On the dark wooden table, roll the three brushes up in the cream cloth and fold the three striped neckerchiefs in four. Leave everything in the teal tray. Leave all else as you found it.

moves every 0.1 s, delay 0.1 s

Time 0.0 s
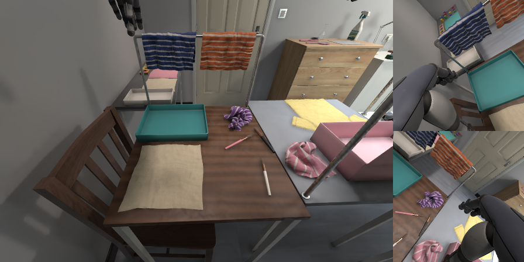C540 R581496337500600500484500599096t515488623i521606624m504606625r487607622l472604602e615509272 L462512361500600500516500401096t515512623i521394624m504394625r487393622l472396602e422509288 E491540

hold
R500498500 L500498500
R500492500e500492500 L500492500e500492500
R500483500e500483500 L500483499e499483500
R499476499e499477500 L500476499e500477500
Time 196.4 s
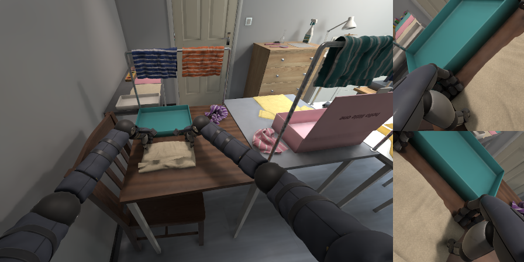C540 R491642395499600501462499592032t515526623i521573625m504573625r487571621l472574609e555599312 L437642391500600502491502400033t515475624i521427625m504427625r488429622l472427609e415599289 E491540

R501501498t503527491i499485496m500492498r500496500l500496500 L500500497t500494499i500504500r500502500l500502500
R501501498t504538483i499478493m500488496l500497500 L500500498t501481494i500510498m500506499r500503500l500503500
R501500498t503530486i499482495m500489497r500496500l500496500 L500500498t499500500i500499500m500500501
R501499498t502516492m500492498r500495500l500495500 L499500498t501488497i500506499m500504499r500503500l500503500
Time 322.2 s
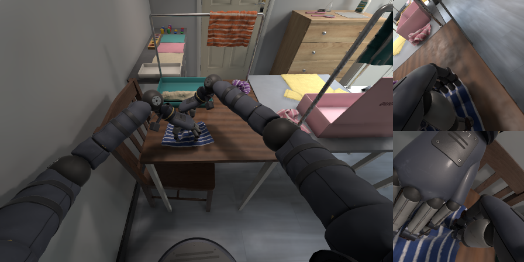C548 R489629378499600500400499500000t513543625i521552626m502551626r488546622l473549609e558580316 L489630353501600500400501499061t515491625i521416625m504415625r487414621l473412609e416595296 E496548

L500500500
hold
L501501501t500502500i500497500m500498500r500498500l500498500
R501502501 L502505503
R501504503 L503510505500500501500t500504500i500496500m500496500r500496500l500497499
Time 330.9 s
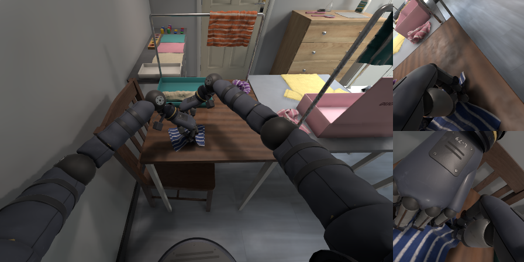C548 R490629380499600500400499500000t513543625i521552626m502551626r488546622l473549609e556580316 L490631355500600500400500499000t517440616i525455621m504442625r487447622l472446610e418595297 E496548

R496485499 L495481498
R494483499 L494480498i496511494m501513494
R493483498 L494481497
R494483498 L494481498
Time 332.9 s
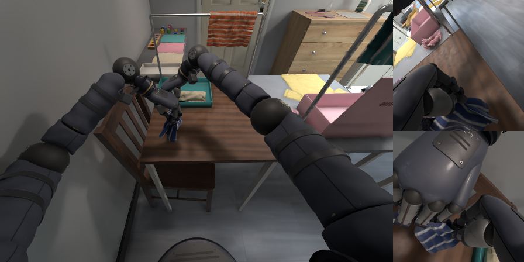C548 R475603378499600500400499500000t513543625i521552626m502551626r488546622l473549609e546566319 L475604353500600500400500499000t514440616i521454621m502442626r487447622l473447609e407583298 E496548

hold
hold
hold
hold
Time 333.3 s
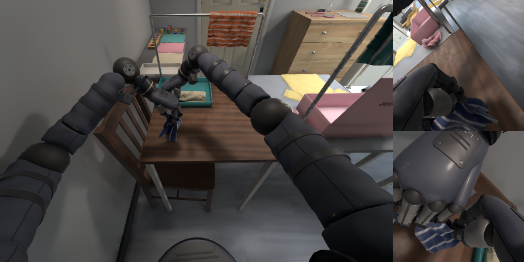C548 R475604378499600500400499500000t513543625i521552626m502551626r488546622l473549609e546567319 L475604353500600500400500499000t514440616i521454621m502442626r487447622l473447609e407583298 E496548

hold
hold
hold
hold
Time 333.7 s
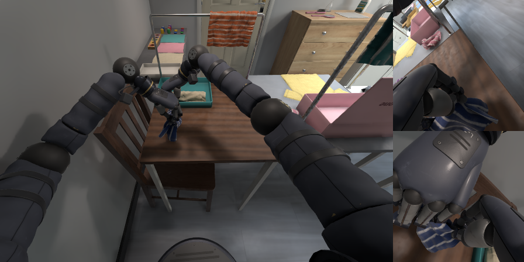C548 R475604378499600500400499500000t513543625i521552626m502551626r488546622l473549609e546567319 L475604353500600500400500499000t514440616i521454621m502442626r487447622l473447609e407583298 E496548

hold
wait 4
R498505501 L498505500
R496511501500500501500 L496510500
R495514501500500502500 L494514499
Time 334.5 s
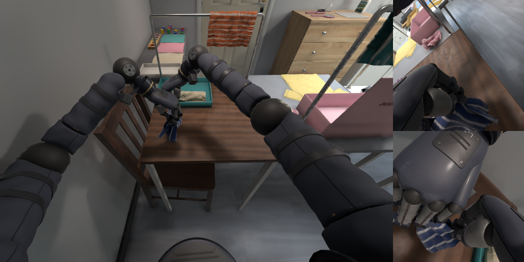C548 R475604378499600500400499500000t513543625i521552626m502551626r488546622l473549609e546567319 L475604353500600500400500499000t514440616i521454621m502442626r487447622l473447609e407584297 E496548

R495514501500500502500 L494514499
R495514501500500502500 L495514499
R497513502500500502500 L496513499500500501500
R502510502501500503500 L501511499
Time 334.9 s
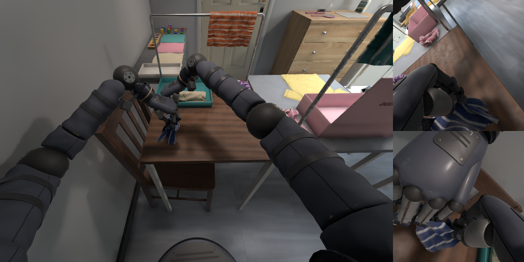C548 R472610378496600500400496500000t513543625i521552626m502551626r488546622l473549609e544570318 L473610353500600500400500499000t514440616i521454621m502442626r487447622l473447609e405586295 E496548

R507507501501500503500 L507508499500500502500
R511506501500500504500 L510506499500500503500
R512506501500500504500 L511506499500500503500
R511507500500500504500e516508500 L511506499500500502500
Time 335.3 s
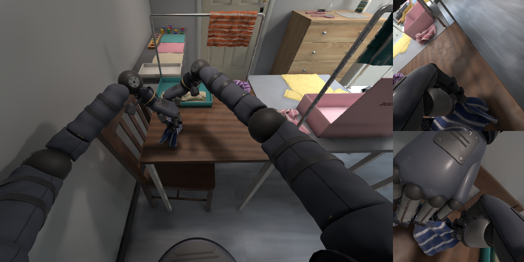C548 R474614379491600500400491500000t513543625i521552626m502551626r488546622l473549609e546573317 L474614353498600500400498499000t514440616i521454621m502442626r487446622l473447609e407588296 E496548

R510506501500500504500 L510506499500500502500
R511506501500500503500 L510506499500500502500
R511506500501500504500 L511507499500500503500
R513507500500501504500 L512508499500500503500
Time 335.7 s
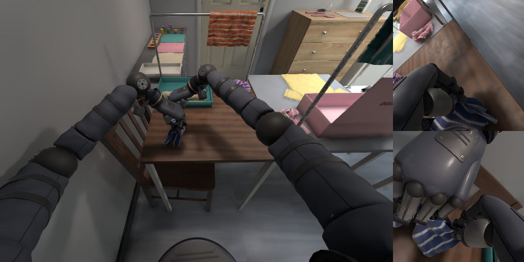C548 R478617379486599500401486500000t513543625i521552626m502551626r488546622l473549609e552576317 L479616353495600500400495499000t514440616i521454621m502442626r487446622l473447609e410588297 E496548

R514508501500501505500 L514509499500500503500
R515510501500500505500 L515510499500500503500
R516510501500500506500 L515510499500500503500
R516510500500500506500 L515510499500500503500
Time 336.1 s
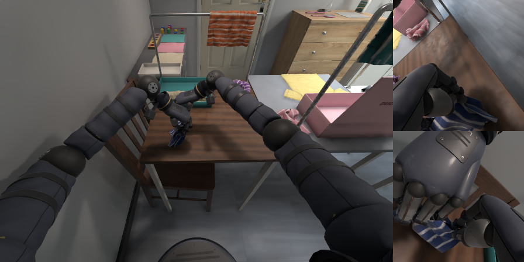C548 R484620379480598500402480500000t513543625i521552626m502551626r488546622l473549609e558582316 L484620353490600499400490499000t514440616i521454621m502442626r487446622l473447609e415588299 E496548

R515510500500500505500 L514510498500500503500e509499504
R515510501500500505500 L515510498500500502500
R515510501500500505500 L514510499500500502500
R516510501501500505500 L515510499500500503500
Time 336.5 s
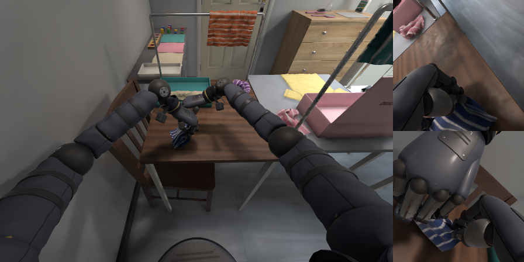C548 R490625379472596499404472500000t513543625i521551626m502551626r488546622l473549609e563586313 L490624353486599499401486499000t514440616i521454621m502442626r487446622l473447609e419588301 E496548

R516509501501500506500 L515510499501500503500
R516509501500500506500 L516510499501501503500
R516509500500500505500 L515510499500500503500
R515509500500500505500 L515509499500500502500
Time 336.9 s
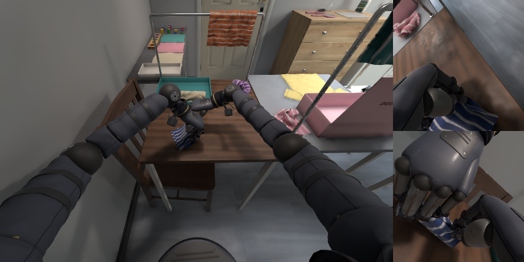C548 R496629379465594500406465500000t513543625i521551626m502551626r488546622l473549609e567591311 L496629353482598500402482499000t514440616i521454621m502442626r487446622l473447609e425589302 E496548

R516509501500500506500 L515509499500500502500
R516510501500500506500 L516509499500500502500
R516509500500500505500 L516509499500500502500
R516509500500500505500 L515509499500500503500
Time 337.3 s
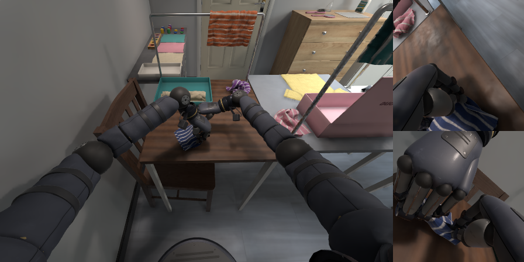C548 R502633379457590500410457500000t513543625i521551626m502551626r488546622l473549609e570594309 L502633353479598500402479499000t514440616i521454621m502442626r487446622l473447609e432589303 E496548

R515508501500500505500 L515509499
R513506501500500504500 L513506499
R511503500 L511504499
R510501500 L510502498
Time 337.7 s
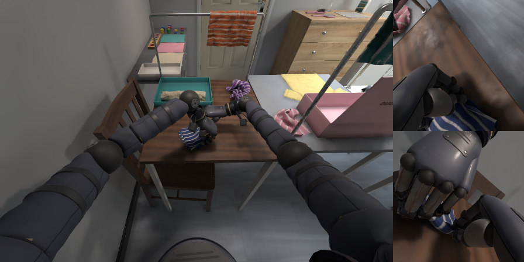C548 R508636379452587500413452500000t513543625i521551626m502551626r488546622l473549609e571595307 L508636353476597499403476499000t514440616i521454621m502442626r487446622l473447609e438589304 E496548

R510501501500500501500 L510501498
R510501501 L510501499
R510501501 L510502499
L506502499
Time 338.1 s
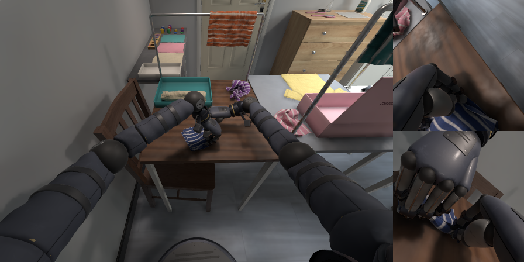C548 R512637379450587499413450500000t513543625i521551626m502551626r488546622l473549609e572595307 L512637353476597500403476499000t514440616i521454621m502442626r487446622l473447609e441589304 E496548

L503501499
hold
hold
L500501499500500501500
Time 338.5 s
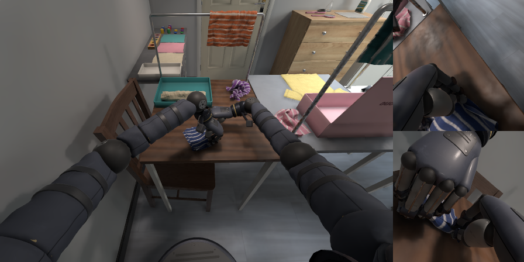C548 R514637379450587499413450500000t513543625i521551626m502551626r488546622l473549609e573595307 L514637353476597500403476499000t514440616i521454621m502442626r487446622l473447609e443589305 E496548

hold
L500500499t504493496i499506498m503510496r501501500l500498500
Lt502511505i500496502m502504498r500497500l500494500
L501499499t501525508i501487504m502499499r500493499l500491500
